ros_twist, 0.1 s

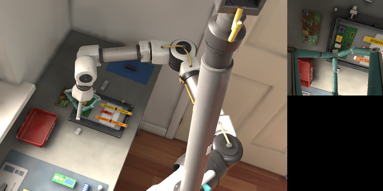R 611 -4 786, 4 11 -99, -95 -29 -7, 10, tips 0 -12 167, 13 9 169, -6 3 165. Camera -29 344 2037, 37 -42 -83, -62 -77 11

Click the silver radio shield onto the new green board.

twist: {linear: {x: 0.000, y: 0.000, z: 0.000}, angular: {x: -0.01, y: -0.01, z: 0.04}}
gripper: {position: 0.000}
thumb: {thumb_x: 0.000, thumb_y: 0.000, thumb_z: 0.000}
index: {index_x: 0.000, index_y: 0.000, index_z: 0.000}
middle: {middle_x: 0.000, middle_y: 0.000, middle_z: 0.000}
